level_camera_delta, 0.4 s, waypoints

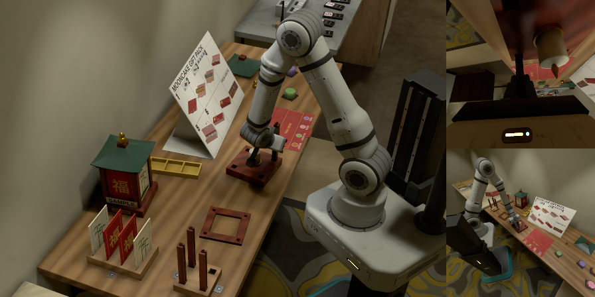R 183 1153 1462, 37 70 61, -86 1 51, 15. Base. Camera 1242, 0 62 78, 100 -1 0

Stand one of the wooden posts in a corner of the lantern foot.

R500503500500500500485 B500500500
